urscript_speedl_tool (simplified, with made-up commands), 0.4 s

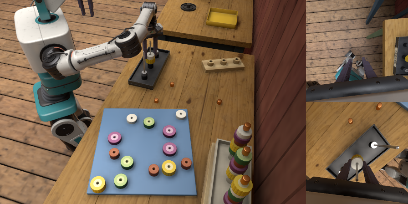R -16 773 1072, 1 100 0, -93 1 -36, 43. L -363 630 1261, 1 100 1, 97 -1 -23, 40. Base. Camera 870, 0 73 68, 100 0 0

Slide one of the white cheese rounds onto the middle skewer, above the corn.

right: speedl(in_tool([0.000, 0.000, -0.013, 0.00, 0.00, 0.00]), a=5)
right: rq_move(141)
left: speedl(in_tool([0.000, 0.000, 0.000, 0.00, 0.00, 0.00]), a=5)
left: rq_move(175)
set_base([0.000, 0.000, 0.000])
